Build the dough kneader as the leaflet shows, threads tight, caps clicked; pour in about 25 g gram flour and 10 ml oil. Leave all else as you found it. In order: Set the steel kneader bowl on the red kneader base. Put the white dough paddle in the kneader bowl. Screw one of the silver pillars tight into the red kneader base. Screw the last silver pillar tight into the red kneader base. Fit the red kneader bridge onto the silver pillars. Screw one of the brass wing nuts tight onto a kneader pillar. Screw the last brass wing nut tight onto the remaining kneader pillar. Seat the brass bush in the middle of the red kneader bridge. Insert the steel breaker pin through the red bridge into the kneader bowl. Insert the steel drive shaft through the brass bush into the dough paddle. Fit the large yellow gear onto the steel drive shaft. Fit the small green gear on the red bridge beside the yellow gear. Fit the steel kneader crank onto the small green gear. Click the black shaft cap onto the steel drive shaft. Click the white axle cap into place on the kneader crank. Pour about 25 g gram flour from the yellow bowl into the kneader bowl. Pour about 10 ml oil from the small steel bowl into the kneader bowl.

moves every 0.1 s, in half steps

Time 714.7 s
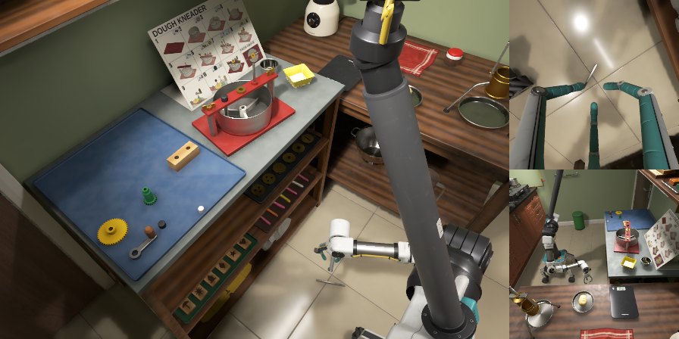C552 R564871413500600500524500597044t500471700i524514699m475514700e644776374

R487572498500496500500
R484590497
R482596495500494500500
R482594497
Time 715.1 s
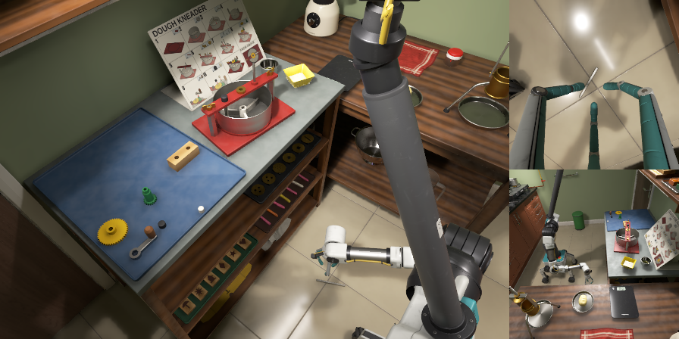C552 R562886412500600500522500598044t500471700i524514699m475514700e637779372

R487590498503496501500
R491582499
R496574499e453512498
R497558499
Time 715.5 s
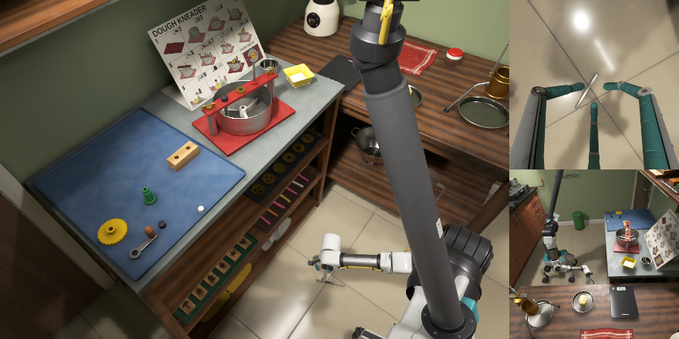C552 R560901412500600500520500598044t500471700i524514699m475514700e628783370

R500542500
R501524497
R500512500
hold
